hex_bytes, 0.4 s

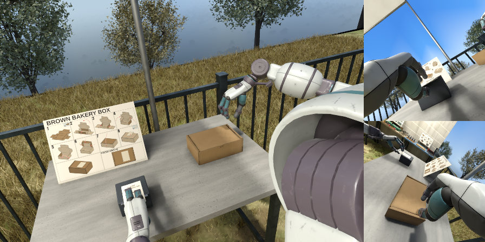R 188 555 1000, -16 99 -3, -97 -17 -19, 25, tips 22 34 153, 30 79 155, 6 79 155. L -225 639 566, -29 50 81, 17 87 -47, 28, tips 21 -34 153, 30 -82 155, 6 -82 155. Base. Camera 722, -5 49 87, 99 10 0

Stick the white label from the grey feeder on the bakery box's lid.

7D47D47ED80A804829E508017F58038008038018008048018007F880B800800800C30800800800800800800800800800800800800
